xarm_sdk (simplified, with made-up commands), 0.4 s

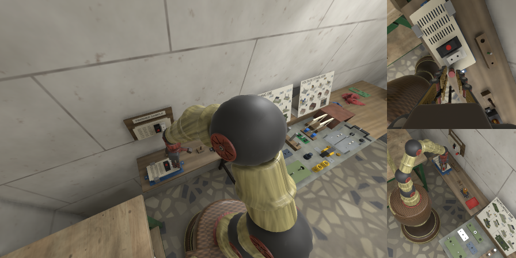R 414 228 988, 0 1 -100, 98 -21 0, 24. Camera 52 183 1726, 64 -10 -76, -15 -99 0
arm.set_servo_cartesian([413.7, 227.8, 987.6, -179.9, -0.3, 78.0])
arm.set_gripper_position(157)

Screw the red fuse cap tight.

arm.set_servo_cartesian([413.8, 228.2, 987.7, -180.1, -0.4, 130.3])
